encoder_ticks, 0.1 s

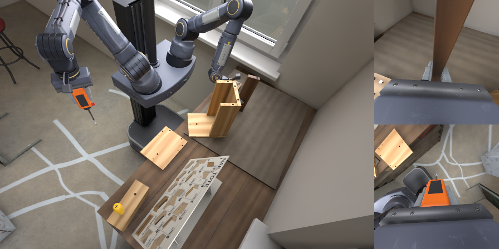R joints 9 -32 -34 101 -33 92 -16, 99 -500 356, 0 0 -100, -50 -86 0, 42. L joints -16 52 3 121 -128 62 152, 517 137 98, 77 28 -58, 34 -94 0, 18. Torso joints 590. Base. Camera 653 -681 970, -26 47 -84, 79 60 9
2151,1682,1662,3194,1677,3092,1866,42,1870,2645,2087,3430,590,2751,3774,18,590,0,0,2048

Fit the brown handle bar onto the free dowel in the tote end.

2151,1681,1663,3192,1678,3094,1866,32,1864,2619,2091,3437,610,2742,3754,0,590,0,0,2048
